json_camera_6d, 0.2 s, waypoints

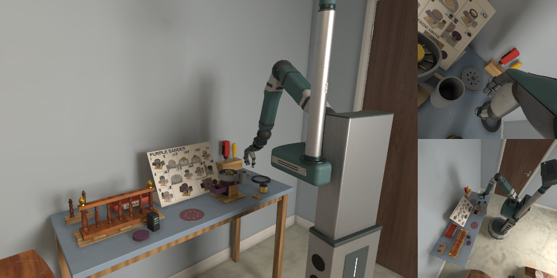R 248 152 1623, 6 97 26, -47 -20 86, 35, tips 15 22 125, 21 73 125, 4 72 125. Base. Camera 684, 0 -97 -23
{"arm": {"position": [0.248, 0.152, 1.623], "rotation": [-0.880, 0.172, -0.444, -0.472, -0.198, 0.859], "gripper": 0.035, "thumb": [0.015, 0.022, 0.125], "index": [0.021, 0.073, 0.125], "middle": [0.004, 0.072, 0.125]}, "base": [0.000, 0.000, 0.000]}

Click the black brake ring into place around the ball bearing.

{"arm": {"position": [0.292, 0.166, 1.661], "rotation": [-0.938, 0.119, -0.326, -0.345, -0.219, 0.913], "gripper": 0.031, "thumb": [0.015, 0.027, 0.123], "index": [0.021, 0.069, 0.124], "middle": [0.004, 0.070, 0.124]}, "base": [0.000, 0.000, 0.000]}
